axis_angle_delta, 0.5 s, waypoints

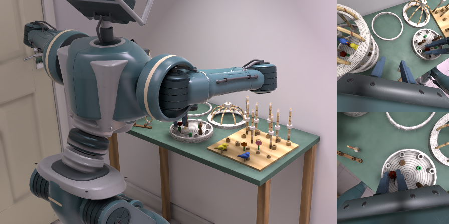R 365 38 43, 20 28 -94, 79 -61 -1, 20. L 384 209 110, 43 -34 -84, -62 -78 0, 40. Base. Camera -906 -1119 864, 66 63 -41, 68 -73 -4

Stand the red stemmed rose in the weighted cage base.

right position: 0.0 0.0 0.0; gripper: 2.8
base: 0.0 0.0 0.0
